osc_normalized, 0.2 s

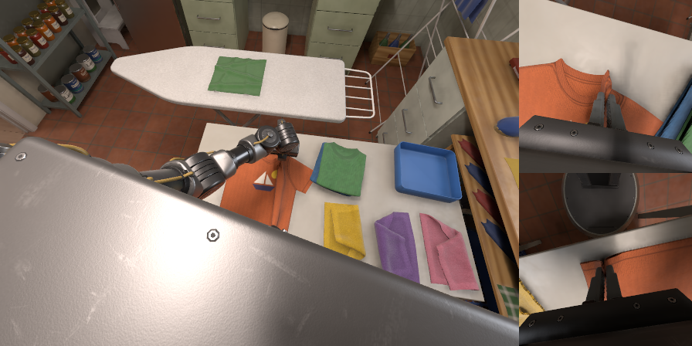R 212 23 820, 5 1 -100, -22 98 0, 6. L 580 106 822, 25 5 -97, 22 -98 0, 7. Base. Camera 108 23 1620, 41 16 -90, 36 -93 0

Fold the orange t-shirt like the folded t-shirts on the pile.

[0.000, 0.001, -0.031, 0.000, 0.000, 0.000, 0.27, 0.000, 0.000, 0.000, 0.000, 0.000, 0.000, 0.86, 0.000, 0.000, 0.000]
